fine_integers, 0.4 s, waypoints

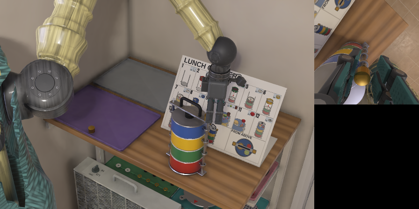R 179 -722 1128, 1 -1 -100, -92 38 -1, 30. Base. Camera -882 -268 1985, 79 -20 -59, -23 -97 2
17946,-72201,112782,-17446,26121,-142,3024,0,0,0

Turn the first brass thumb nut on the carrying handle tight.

19396,-72265,112881,-25826,17921,-102,1527,0,1,1
